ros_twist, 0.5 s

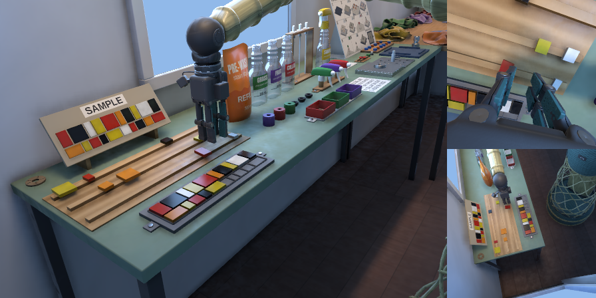R 703 -272 60, 0 1 -100, -61 -79 -1, 32. Camera 607 585 414, 8 -90 -43, -100 -5 -7

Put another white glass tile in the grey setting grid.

twist: {linear: {x: 0.016, y: -0.188, z: -0.018}, angular: {x: -0.01, y: 0.00, z: -0.02}}
gripper: {position: 0.032}
